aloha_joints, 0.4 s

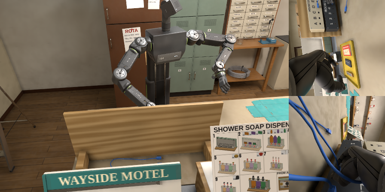R joints 59 49 -97 83 -14 -6 31, 601 -215 68, 70 -15 -70, 25 97 4, 0, tips 17 32 89, 16 46 90, 6 37 59, -8 34 52, -18 34 47. L joints 47 79 -78 129 2 -45 22, 473 304 187, 56 47 -68, -64 77 0, 16, tips 14 -19 91, 14 -59 92, 5 -36 62, -8 -34 56, -18 -32 50. Torso joints 816. Base. Camera 1524 -653 1019, -80 25 -54, 32 95 -4
[0.812, 1.378, -1.366, 2.260, 0.034, -0.790, 0.391, 0.20, 0.014, -0.019, 0.091, 0.014, -0.059, 0.092, 0.005, -0.036, 0.062, -0.008, -0.034, 0.056, -0.018, -0.032, 0.050, 1.029, 0.852, -1.691, 1.440, -0.236, -0.103, 0.540, 0.00, 0.017, 0.032, 0.089, 0.016, 0.046, 0.090, 0.006, 0.037, 0.059, -0.008, 0.034, 0.052, -0.018, 0.034, 0.047, 0.816, 0.000, 0.000, 0.000]

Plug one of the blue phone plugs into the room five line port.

[0.809, 1.382, -1.366, 2.263, 0.025, -0.792, 0.395, 0.20, 0.014, -0.019, 0.091, 0.014, -0.059, 0.092, 0.005, -0.036, 0.062, -0.008, -0.034, 0.056, -0.017, -0.032, 0.050, 1.062, 0.931, -1.737, 1.619, -0.215, -0.206, 0.529, 0.14, 0.014, 0.023, 0.091, 0.015, 0.055, 0.091, 0.006, 0.037, 0.062, -0.008, 0.034, 0.055, -0.018, 0.034, 0.048, 0.816, 0.000, 0.000, 0.000]
